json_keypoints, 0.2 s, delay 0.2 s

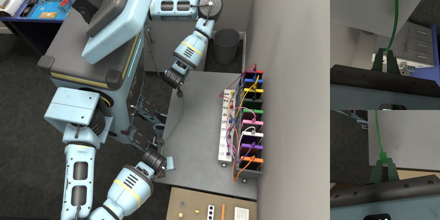R 233 -292 90, -1 13 -99, 95 30 3, 14. L 226 182 125, -5 67 -74, -100 -6 1, 11. Base. Camera 430 -486 1025, -23 44 -87, 97 20 -16
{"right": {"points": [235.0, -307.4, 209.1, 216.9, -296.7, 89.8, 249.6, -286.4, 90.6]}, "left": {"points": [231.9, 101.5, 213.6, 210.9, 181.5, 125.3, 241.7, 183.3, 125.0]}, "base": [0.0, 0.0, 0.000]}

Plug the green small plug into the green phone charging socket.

{"right": {"points": [260.7, -277.4, 220.5, 246.9, -242.2, 106.2, 266.3, -237.5, 107.0]}, "left": {"points": [300.7, 74.6, 275.2, 286.7, 125.0, 166.7, 307.0, 126.0, 166.5]}, "base": [-0.1, 0.1, 0.000]}
